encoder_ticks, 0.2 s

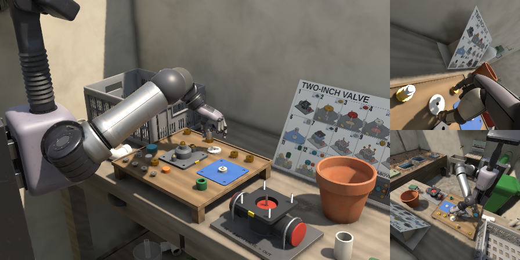R joints 118 5 56 79 89 83 -65, 569 -2 117, 0 -1 -100, 67 -74 1, 35, tips 13 7 105, 13 72 106, 5 37 62, -8 34 55. Torso joints 775. Base. Camera -179 -1133 768, 47 78 -42, 85 -53 -4
3385,2109,2686,2946,3062,2988,1313,35,13,7,105,13,72,106,5,37,62,-8,34,55,775,0,0,2048

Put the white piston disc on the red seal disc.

3376,2107,2680,2948,3055,2981,1321,35,13,6,105,13,72,106,5,37,63,-8,34,55,775,0,0,2048
